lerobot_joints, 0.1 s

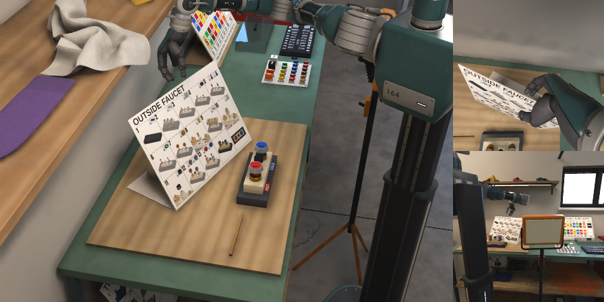R joints 111 115 -98 92 -100 88 -115, 285 -620 321, 16 51 -84, 14 -86 -50, 42, tips 15 18 125, 24 73 125, 6 77 125, -10 41 61, -22 40 56. Torso joints 904. Base. Camera 1252 491 1152, -58 -55 -60, -68 73 0
{"j1.pos": 111.0, "j2.pos": 114.8, "j3.pos": -97.9, "j4.pos": 91.7, "j5.pos": -99.6, "j6.pos": 88.0, "j7.pos": -115.0, "grip.pos": 44, "thumb_x.pos": 15.4, "thumb_y.pos": 17.9, "thumb_z.pos": 124.6, "index_x.pos": 23.6, "index_y.pos": 72.6, "index_z.pos": 124.8, "middle_x.pos": 5.9, "middle_y.pos": 76.8, "middle_z.pos": 124.8, "ring_x.pos": -10.2, "ring_y.pos": 41.2, "ring_z.pos": 60.7, "little_x.pos": -21.9, "little_y.pos": 40.0, "little_z.pos": 56.2, "t1.pos": 903.7, "forward.pos": 0.0, "left.pos": 0.0, "turn_left.pos": 0.0}

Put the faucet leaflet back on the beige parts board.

{"j1.pos": 110.6, "j2.pos": 114.9, "j3.pos": -95.9, "j4.pos": 93.0, "j5.pos": -99.2, "j6.pos": 89.8, "j7.pos": -114.1, "grip.pos": 49, "thumb_x.pos": 15.4, "thumb_y.pos": 15.8, "thumb_z.pos": 124.5, "index_x.pos": 23.7, "index_y.pos": 76.9, "index_z.pos": 125.2, "middle_x.pos": 5.9, "middle_y.pos": 78.1, "middle_z.pos": 125.2, "ring_x.pos": -10.3, "ring_y.pos": 39.2, "ring_z.pos": 64.5, "little_x.pos": -21.9, "little_y.pos": 40.1, "little_z.pos": 58.0, "t1.pos": 903.7, "forward.pos": 0.0, "left.pos": 0.0, "turn_left.pos": 0.0}
